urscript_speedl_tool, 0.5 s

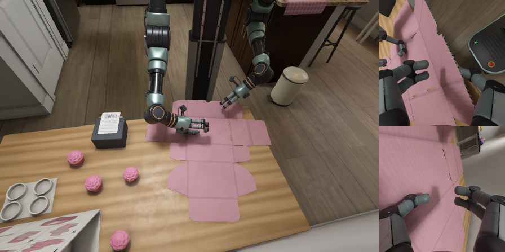R 105 680 468, 86 50 5, 50 -83 -25, 43, tips 0 -30 128, 12 30 131, -12 30 131. L 211 679 627, -63 75 -19, 41 53 74, 47, tips 0 34 130, 12 -30 131, -12 -30 131. Base. Camera 1506, 5 81 59, 100 -6 0

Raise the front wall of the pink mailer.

speedl(in_tool([0.000, 0.000, 0.000, 0.00, 0.00, 0.00]), a=5) # right
rq_move(143) # right
set_thumb([0.000, 0.002, 0.000]) # right
set_index([0.000, 0.000, 0.000]) # right
set_middle([0.000, 0.000, 0.000]) # right
speedl(in_tool([0.007, -0.073, -0.028, 0.12, 0.14, 0.62]), a=5) # left
rq_move(171) # left
set_thumb([0.000, -0.005, -0.003]) # left
set_index([0.000, 0.000, 0.000]) # left
set_middle([0.000, 0.000, 0.000]) # left
set_base([0.000, 0.000, 0.000])
